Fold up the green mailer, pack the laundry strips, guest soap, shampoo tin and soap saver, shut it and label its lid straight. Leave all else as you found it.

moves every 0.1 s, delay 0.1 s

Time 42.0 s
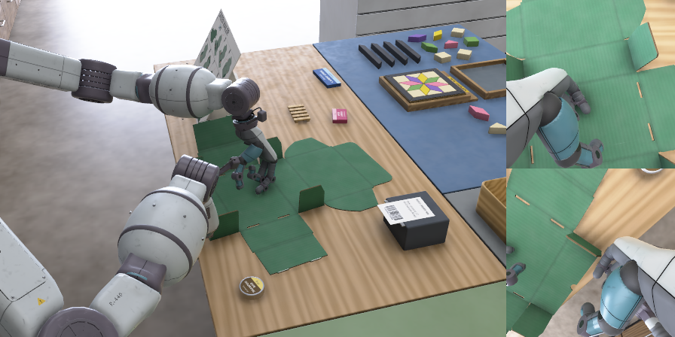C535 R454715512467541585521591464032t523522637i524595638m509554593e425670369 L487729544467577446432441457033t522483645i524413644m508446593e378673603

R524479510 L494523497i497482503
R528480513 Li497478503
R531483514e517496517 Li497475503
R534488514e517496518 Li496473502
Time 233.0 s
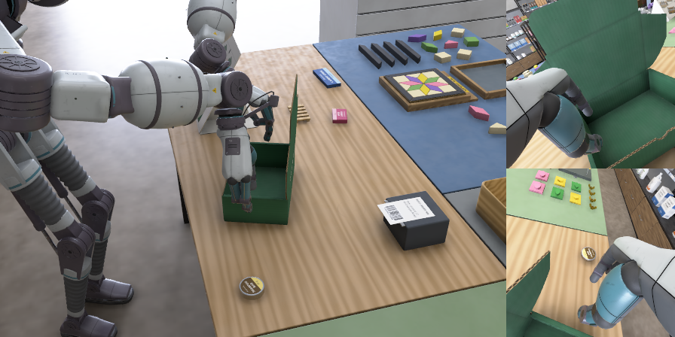C535 R488700502517597515485518403031t521523653i522593654m509555593e387612467 L490704573511596475405518527023t521473653i522412655m509446593e457610701

hold
hold
hold
hold
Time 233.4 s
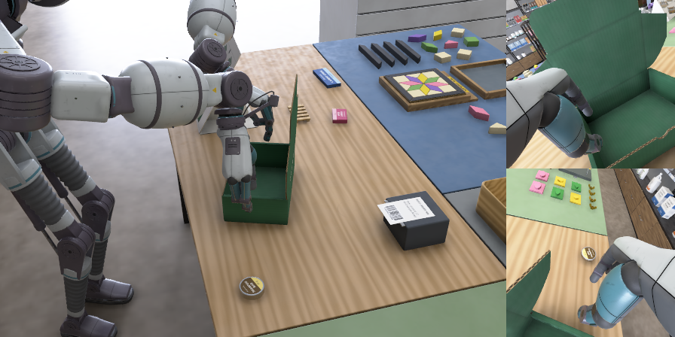C535 R487700502517597515485518403031t521523653i522593654m509555593e387612467 L490705574511596475405518527023t521473653i522412655m509446593e456616703

hold
hold
Lt500503501i500496501m500500503
L500501500t500514502i500483502m499497519
Lt500528502i503470501m497474548
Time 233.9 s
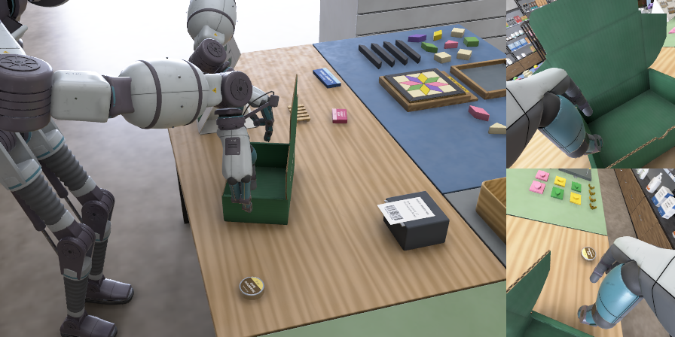C535 R487700502517597515485518403031t521523653i522593654m509555593e387612467 L490705574511596475405518527026t521474654i522409656m509446595e456616703

Lt501532499i507466498m496447554
Lt501527496i507479497m498435539
Lt500515496i505488497m500453514
Lm501472502
